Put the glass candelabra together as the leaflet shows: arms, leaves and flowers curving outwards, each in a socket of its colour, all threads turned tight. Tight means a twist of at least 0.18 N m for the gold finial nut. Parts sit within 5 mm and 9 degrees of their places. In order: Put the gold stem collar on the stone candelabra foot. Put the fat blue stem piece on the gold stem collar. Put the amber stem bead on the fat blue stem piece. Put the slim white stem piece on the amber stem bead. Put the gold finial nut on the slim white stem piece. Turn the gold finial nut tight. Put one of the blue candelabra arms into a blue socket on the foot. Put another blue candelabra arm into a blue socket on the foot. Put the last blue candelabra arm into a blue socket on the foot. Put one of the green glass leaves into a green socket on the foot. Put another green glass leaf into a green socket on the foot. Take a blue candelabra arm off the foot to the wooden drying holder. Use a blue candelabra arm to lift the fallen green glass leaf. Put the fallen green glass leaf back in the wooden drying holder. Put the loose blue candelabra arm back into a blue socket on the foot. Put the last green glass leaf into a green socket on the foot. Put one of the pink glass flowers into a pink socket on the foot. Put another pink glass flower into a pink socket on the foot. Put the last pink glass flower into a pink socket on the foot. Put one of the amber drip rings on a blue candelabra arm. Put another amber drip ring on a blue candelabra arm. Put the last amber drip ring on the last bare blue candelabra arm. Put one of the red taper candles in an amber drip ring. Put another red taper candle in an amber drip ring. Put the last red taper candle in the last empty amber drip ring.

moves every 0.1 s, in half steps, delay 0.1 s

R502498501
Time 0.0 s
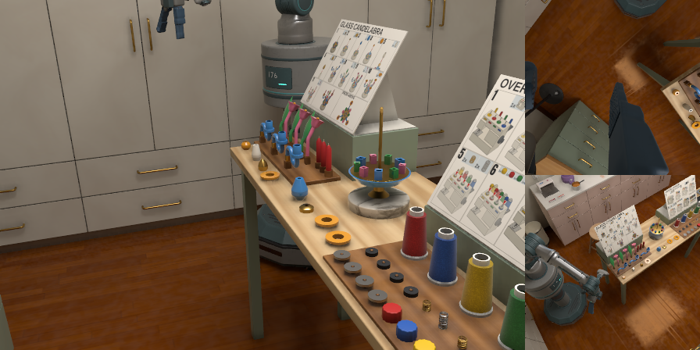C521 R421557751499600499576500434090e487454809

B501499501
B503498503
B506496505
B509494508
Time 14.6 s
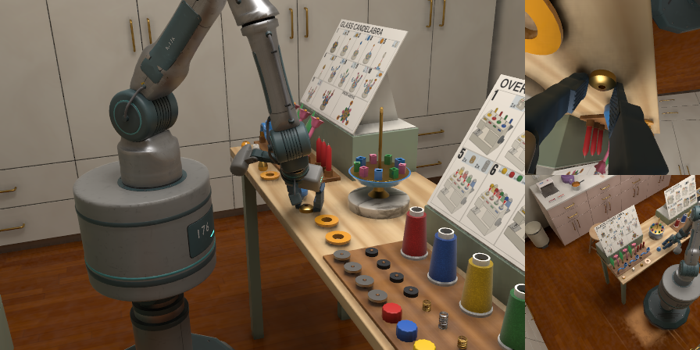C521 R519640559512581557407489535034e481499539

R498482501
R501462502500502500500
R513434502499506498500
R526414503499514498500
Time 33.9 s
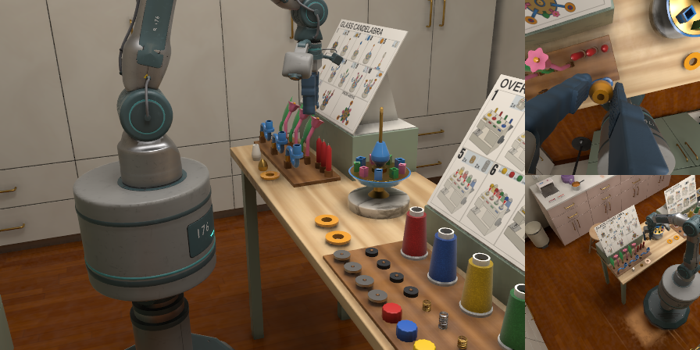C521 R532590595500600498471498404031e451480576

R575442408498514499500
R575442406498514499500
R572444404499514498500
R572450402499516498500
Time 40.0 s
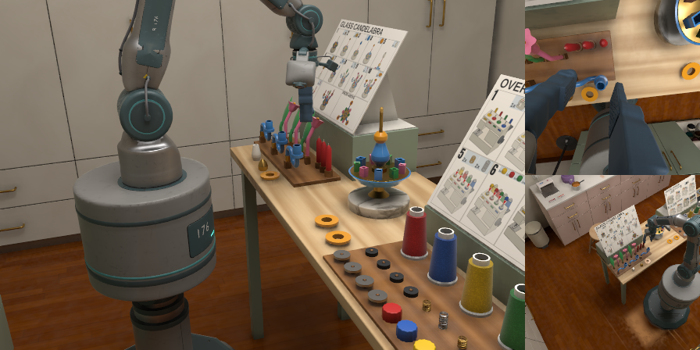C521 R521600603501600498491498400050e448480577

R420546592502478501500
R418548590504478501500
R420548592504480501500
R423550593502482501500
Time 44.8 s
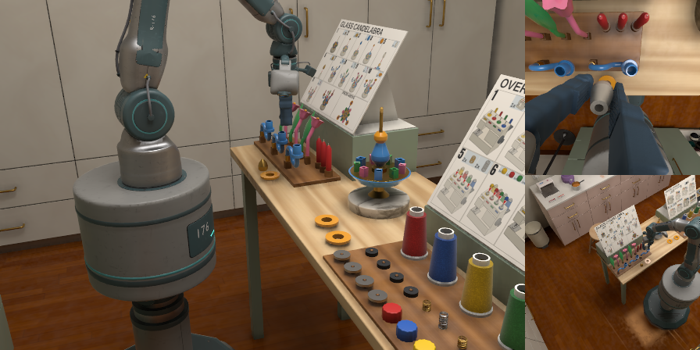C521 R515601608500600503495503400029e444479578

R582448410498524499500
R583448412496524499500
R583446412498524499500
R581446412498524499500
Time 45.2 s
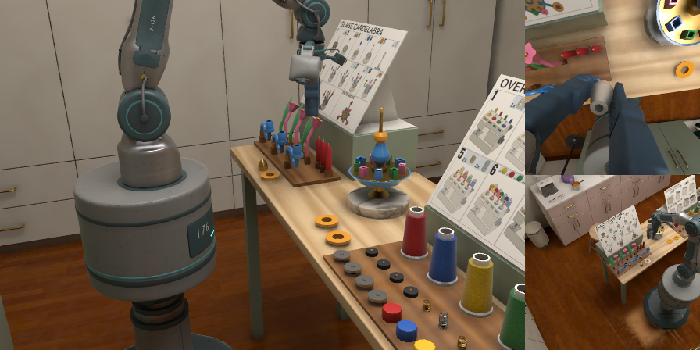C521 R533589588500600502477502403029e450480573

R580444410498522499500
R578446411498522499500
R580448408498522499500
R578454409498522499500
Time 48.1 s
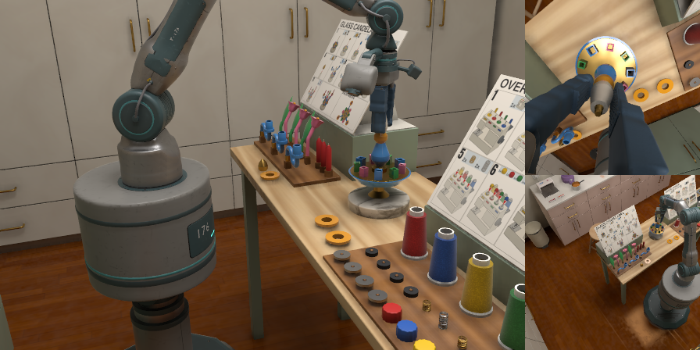C521 R564593553500600500449500414029e477491563

hold
R498496499
R495486497
R494472495
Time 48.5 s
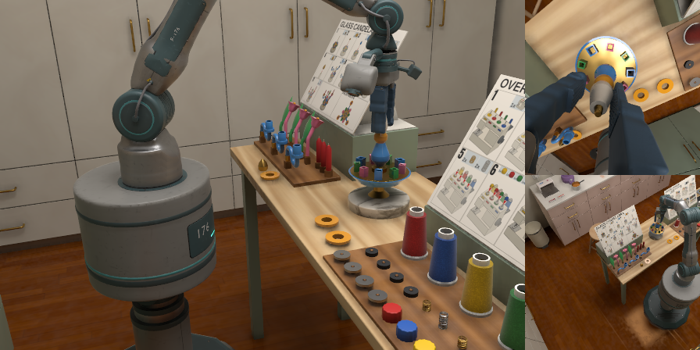C521 R564593553499600500449499414038e477491563

R496444495
R497422497
R496416501
R490430507500498500500
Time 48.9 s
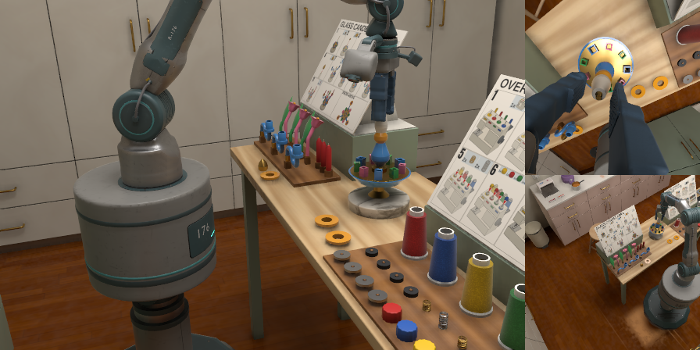C521 R564583552500600500449500414038e474490563

R470464525500490500500
R446500545501484502500
R425528565500478500500
R413544575500474500500
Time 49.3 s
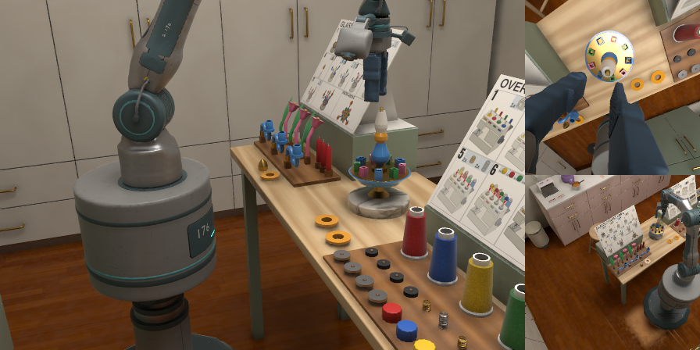C521 R557576559499600500455499410038e464485566

R408554578500472500500
R410556578501472502500
R412556577501472502500
R412556579500470500513
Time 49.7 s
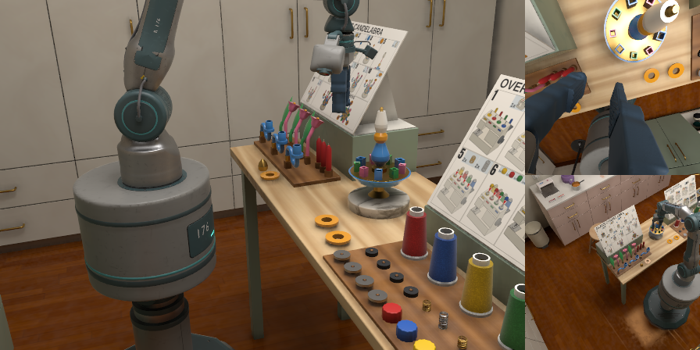C521 R539588575500600499474499404038e453481571

R412556579500470500500
R415554581502468499500
R415556581502468501500
R415558581502468501500
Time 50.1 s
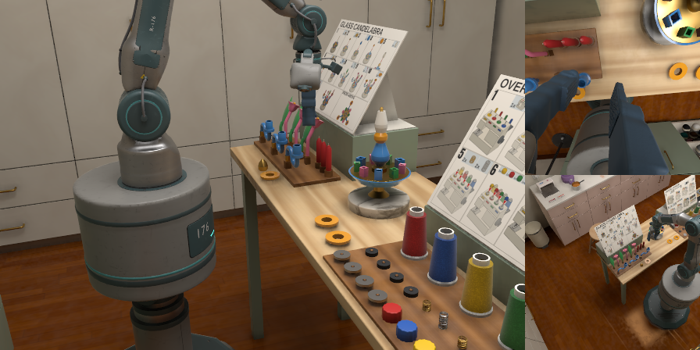C521 R524598589500600498492498400051e448479574

R417562580502468501500
R421564579502468501500
R428570581502470501500
R438572582502474501500
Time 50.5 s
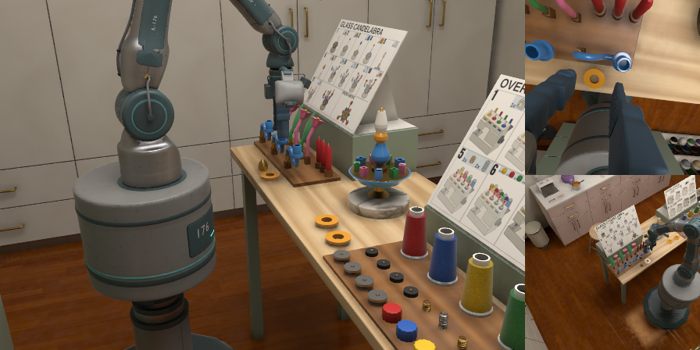C521 R506613608500600498518498402051e448480581

R452568578504480501500
R464560571504484501500
R476546553
R488530537502494501500
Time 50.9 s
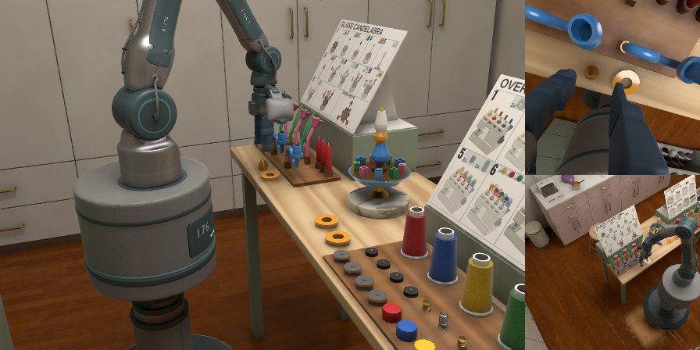C521 R497626623500600499532499405051e455484592

R495514518
hold
hold
hold
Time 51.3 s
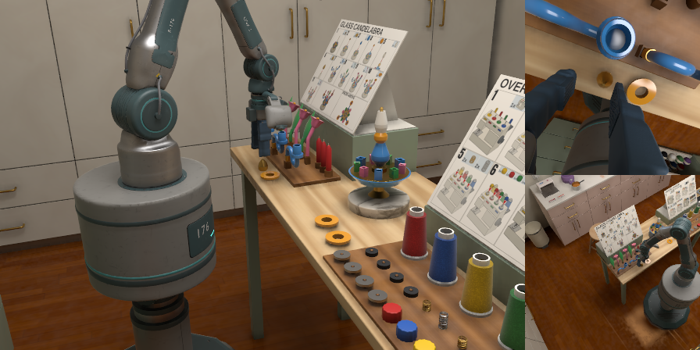C521 R496630627499600500533500406051e456485595

R499516498501502498489
R501536496
R501546496
R501542498
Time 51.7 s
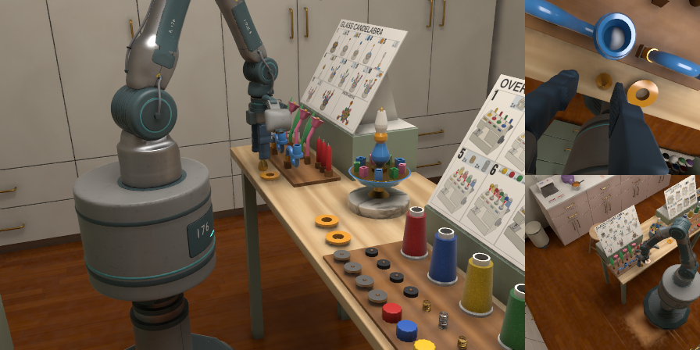C521 R496635626500600500532500405040e461488598

R498534501
R496526501
R496512501
R498502499500500500481
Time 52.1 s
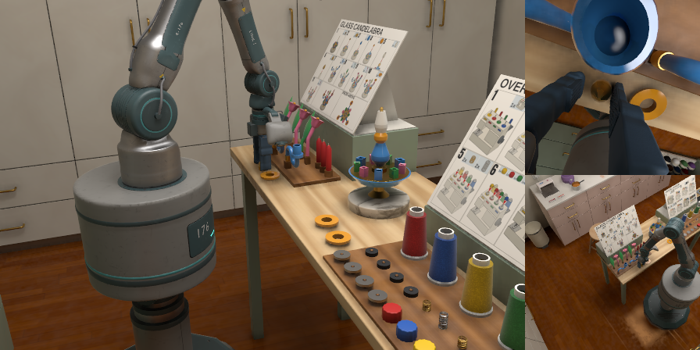C521 R496642626500600500532500405040e465491601

hold
hold
R498498501
hold
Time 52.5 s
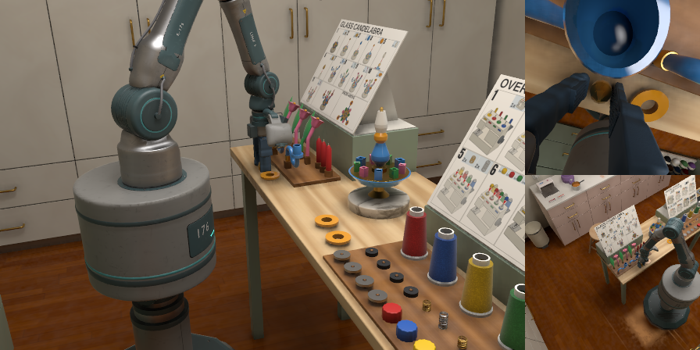C521 R496642626500600500532500405029e465491601

hold
R498496499
R498480499
R499462496
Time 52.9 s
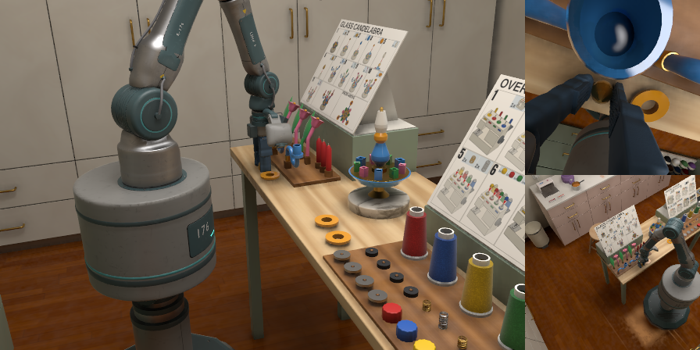C521 R496641626500600500532500405029e465491601

R504438484500506500500
R510422470500512500500
R521412448500520500500
R530412431500526500500
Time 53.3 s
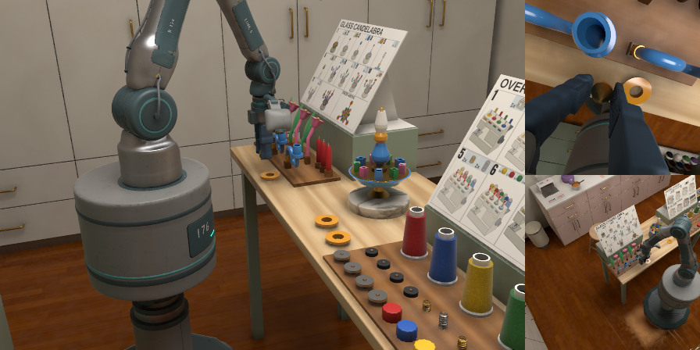C521 R499626621500600501525501403029e454483590

R544416421500530500500
R552420419500530500500
R560426418498530501500
R564432419498528501500
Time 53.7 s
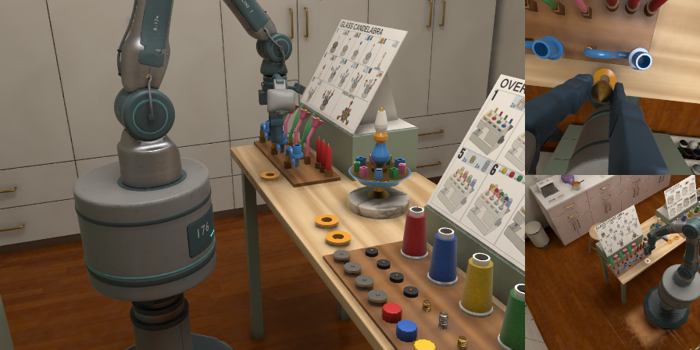C521 R509610605500600502504502400029e446479578

R571436421498526501500
R575438422498526499500
R580440423498524499500
R580442425498524499500
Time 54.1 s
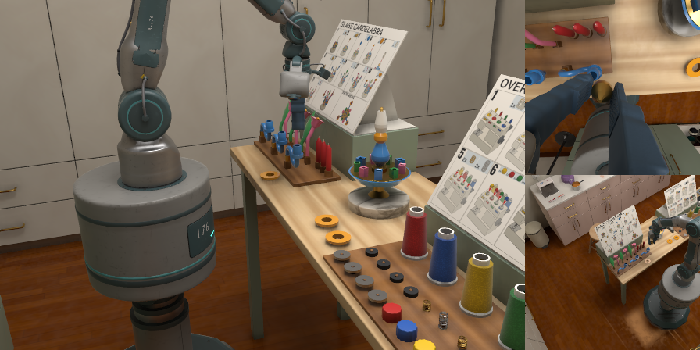C521 R524598589500600502486502401029e447479573

R583442426499522498500
R583442426499522498500
R583440426498522499500
R583440426498524499500
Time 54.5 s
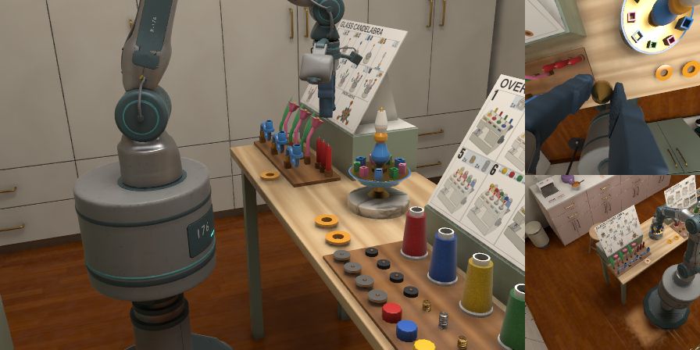C521 R538587576501600502473502404029e452480571

R581440427498524499500
R578442425499524498500
R570456432499522498500
R562474441498520499500
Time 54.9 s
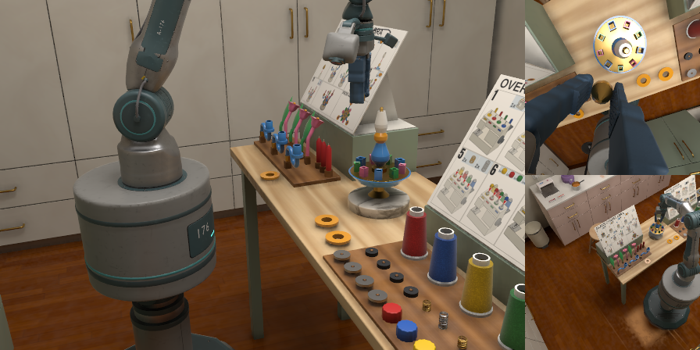C521 R557575559501600501455502410029e465485566

R544494458498514501500
R530506473498510501500
R511508488
R503502497499502498500
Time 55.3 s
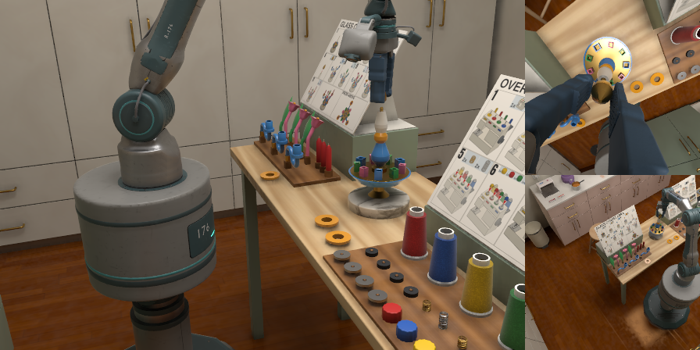C521 R564576553500600500449500414029e472488563

hold
hold
hold
R498504501501500502500
R500510500
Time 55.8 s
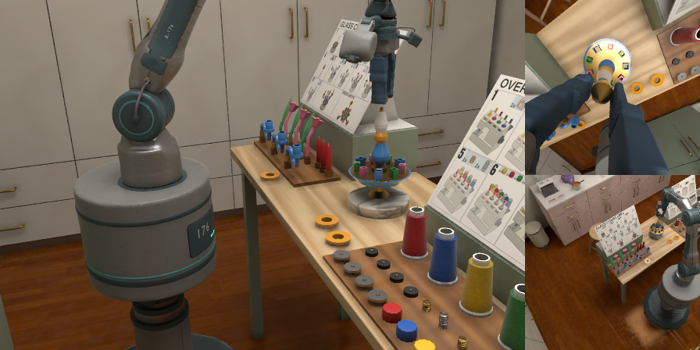C521 R564576553501600500449501414029e471488563

R500514500
R498510501
R496506501
R498504501500504500500
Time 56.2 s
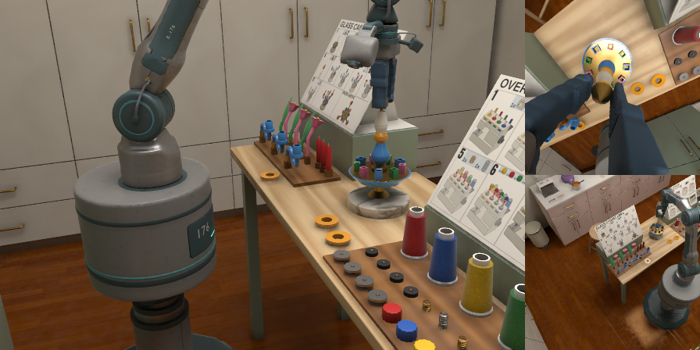C521 R564579553500600500448500414029e473489563

R496502501500524500500
R492500502500550500500
R491498507500584500500
R490498509500608500500
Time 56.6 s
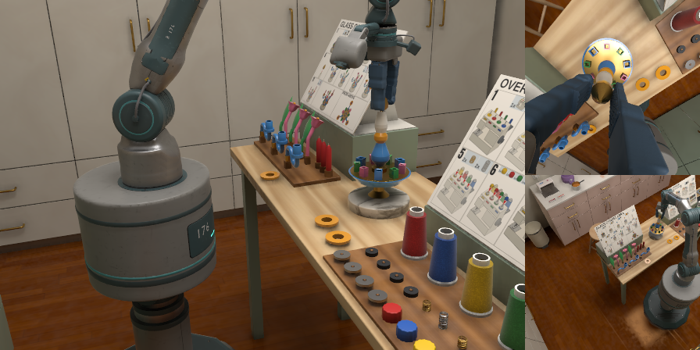C521 R563579554500600500423500436029e472489564

R491498513500620500500
R494498514500622500500
R498498513500622500500
R502498514500622500500
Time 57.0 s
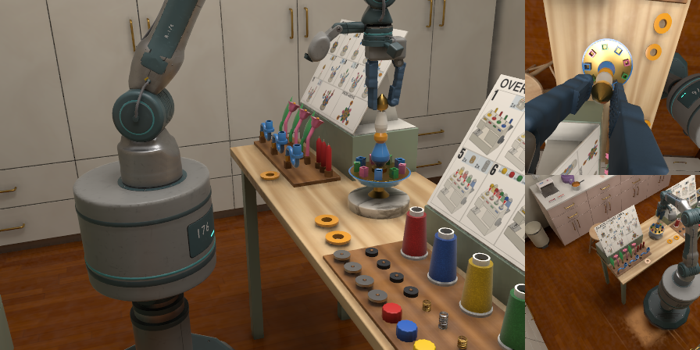C521 R562579556501600500400501505029e471488564

R504498513500622500500
R507498510500622500500
R509498508500622500500
R512498505499622498500
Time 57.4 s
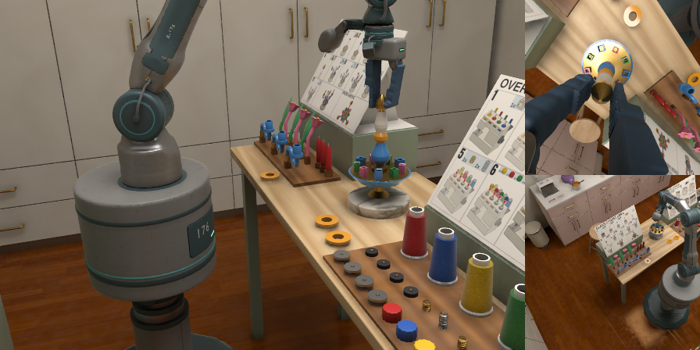C521 R564579559499600499447500585029e473489566

R513498502499622498500
R515498500499622498500
R513498496499622498500
R512498492499622498500
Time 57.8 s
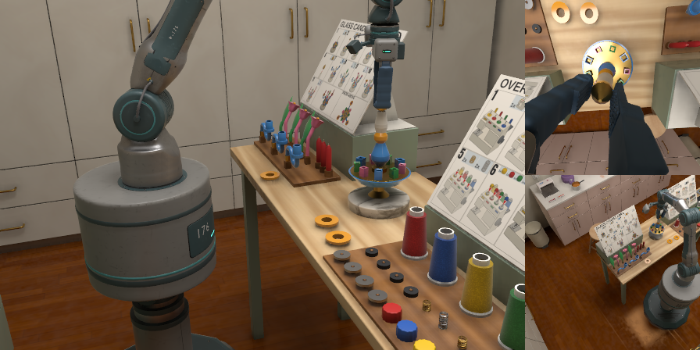C521 R567579560499600500530500595029e476490566

R512498490498622499500
R509498487498622499500
R506498484498622499500
R504498484496622499500
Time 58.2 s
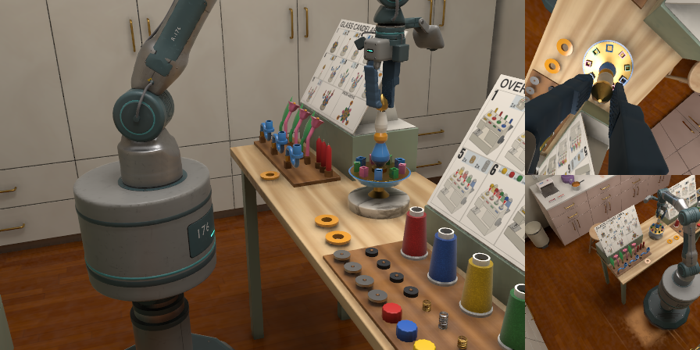C521 R569579558499600501592500539029e478492565

R499498484496622499500
R497498482496622499500
R493498483498622501500
R489498484498622501500
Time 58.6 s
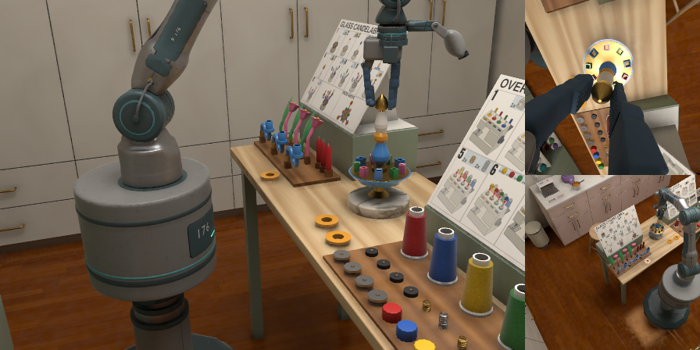C521 R569580555500600501594501465029e478492564

R488498487498622501500
R487498489496618501500
R488498493497598503500
R488498495499572502500
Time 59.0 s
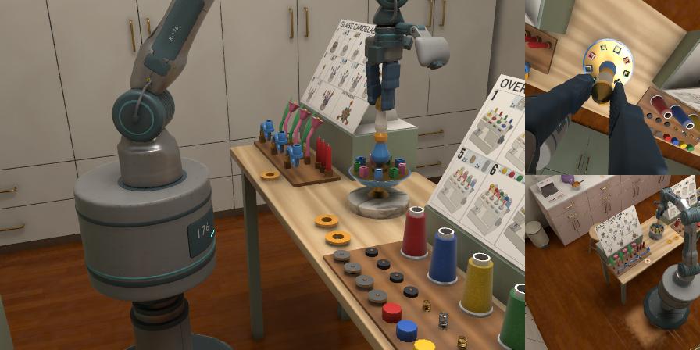C521 R567580553500600501530501405029e476491563

R493498498498540501500
hold
R498498499500502500500
hold
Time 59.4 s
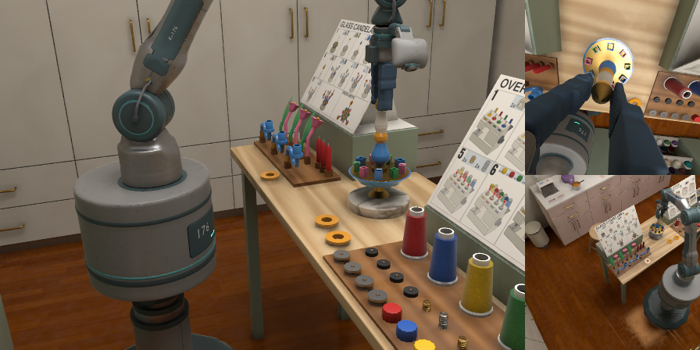C521 R567580553499600501512501401029e476490563

hold
R498498499500500500512
hold
hold
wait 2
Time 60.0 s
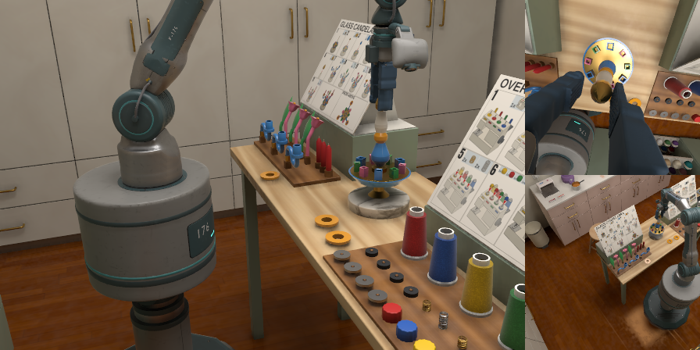C521 R567580552499600501512501401041e476490563

hold
R499496498500490500500
R503498495500474500500
R507498496500444500500
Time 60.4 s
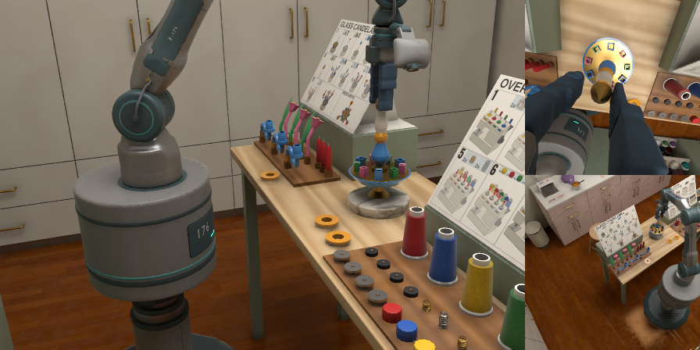C521 R567580552499600501520501402041e476491563

R511498501502410499500
R513498509502386499500
R512500513501378498500
R509498516501378498500
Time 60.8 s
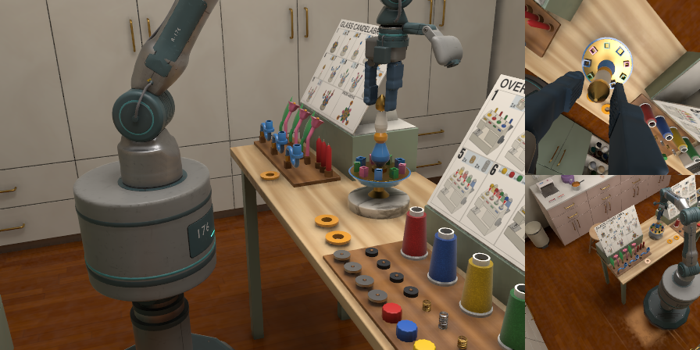C521 R570580553499600500573501432041e478492563

R503498518502378499500
R499498519502378499500
R497498520502378499500
R492496517502378499500
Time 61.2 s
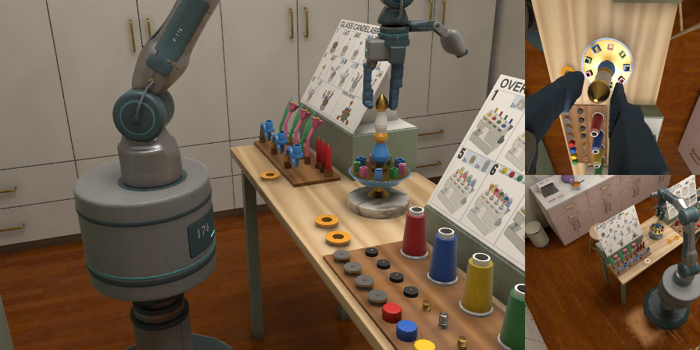C521 R571580557499600499598501522041e479492565

R488498516502378499500
R483498513502378499500
R481498512502378499500
R479498506502378501500
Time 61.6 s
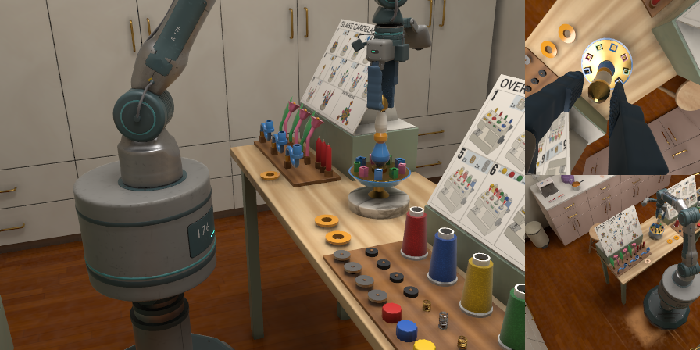C521 R568580560500600499547501588041e476491566

R480498502502378501500
R479498498502378501500
R478498496502378499500
R479498492502378499500
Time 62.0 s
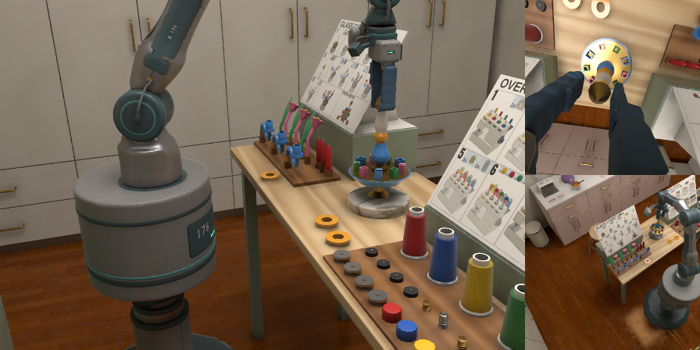C521 R564580560501600500463500593041e473489566

R482498487500378500500
R485498484501378502500
R489498482501378502500
R493498481500378500500
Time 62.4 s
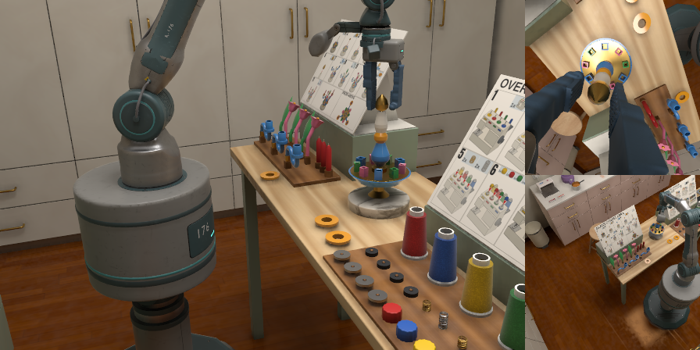C521 R562580558500600500410500543041e471488565

R498498480500378500500
R501496481500378500500
R505498482500378500500
R508498485500384500500
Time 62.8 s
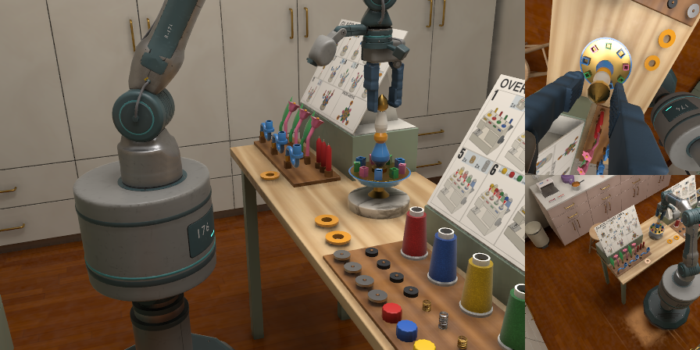C521 R562580554500600501414500450041e471488564

R511498488500394500500
R511498495500416500500
R506498500500446500500
R501498502499474498460
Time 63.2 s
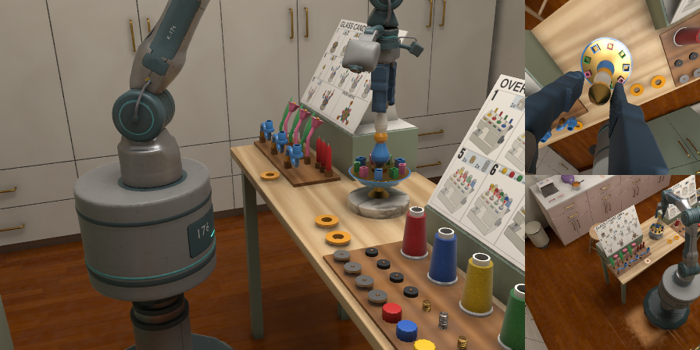C521 R565580553499600500458500409041e474490563

R498498501499490498500
hold
hold
hold
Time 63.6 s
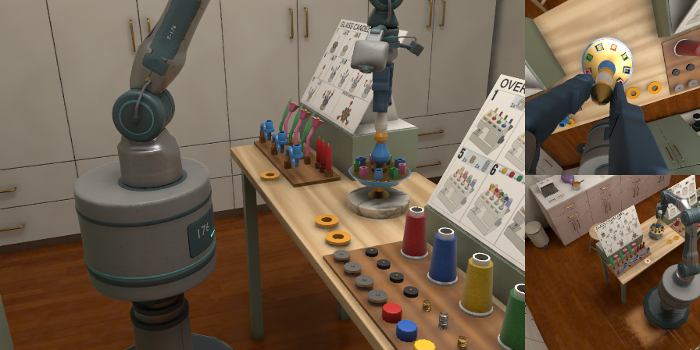C521 R565581553500600500462500408029e474489563

hold
R496498499502514499500
R494498500502536499500
R492498502500564500500
R489498505500592500500
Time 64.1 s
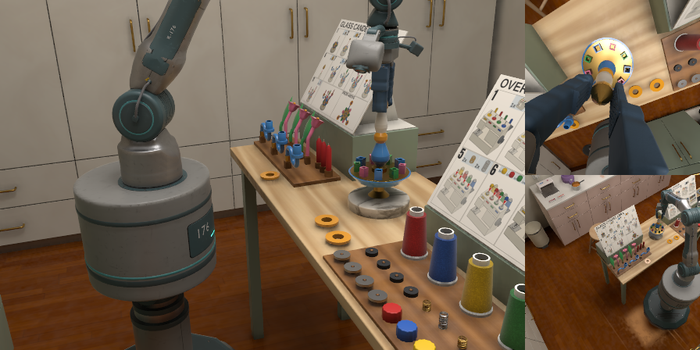C521 R564581553500600500452500412029e474489563

R490498509500610500500
R491498511500618500500
R493498512500618500500
R495498512500618500500
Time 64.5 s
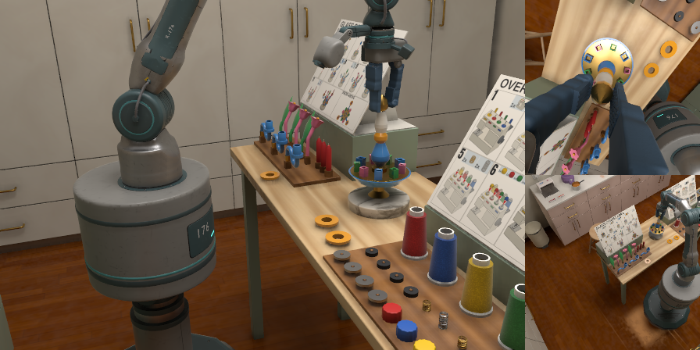C521 R563581555500600500403500475029e472488564

R499498513500618500500
R501498512500618500500
R505498511500618500500
R507498509500616500500
